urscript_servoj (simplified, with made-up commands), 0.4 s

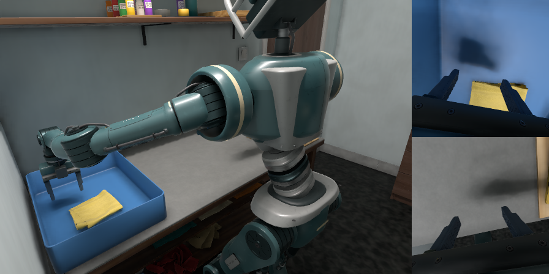R joints 74 54 -81 135 76 -93 79, 328 -180 161, 7 -1 -100, 1 -100 1, 79. L joints 60 60 -66 57 -101 80 -7, 492 538 64, -1 1 -100, -4 -100 -1, 80. Torso joints 410. Base. Camera -396 584 570, 73 -55 -40, -61 -79 -4
right: servoj([1.2857, 0.9494, -1.4095, 2.3589, 1.3295, -1.6319, 1.3777])
right: rq_move(71)
left: servoj([1.0521, 1.0504, -1.1582, 0.9940, -1.7662, 1.4030, -0.1283])
left: rq_move(69)
set_torso([0.410])
set_base([0.000, 0.000, 0.0000])

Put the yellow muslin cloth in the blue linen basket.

left: servoj([1.0524, 1.0446, -1.1566, 0.9817, -1.7694, 1.3995, -0.0931])
